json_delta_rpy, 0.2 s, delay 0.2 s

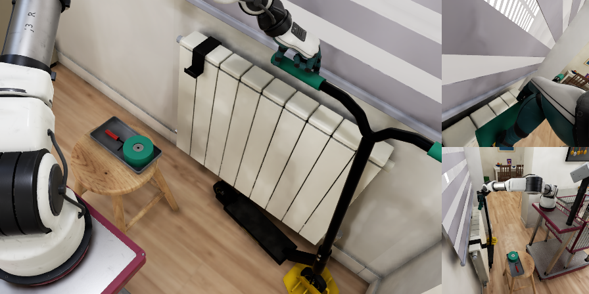R 930 -235 933, 17 -8 -98, 37 -92 13, 61, tips 22 -8 124, 13 93 127, 6 44 74, -10 40 66. Camera 211 -449 1537, 53 28 -80, 60 -79 12

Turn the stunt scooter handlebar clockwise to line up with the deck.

{"arm": {"position": {"x": -14.6, "y": 8.1, "z": 31.7}, "rotation": {"roll": 0.2, "pitch": 0.6, "yaw": 3.8}, "grip": 0.71, "thumb": {"thumb_x": -5.4, "thumb_y": -5.1, "thumb_z": -0.9}, "index": {"index_x": 2.0, "index_y": 13.0, "index_z": -3.1}}}
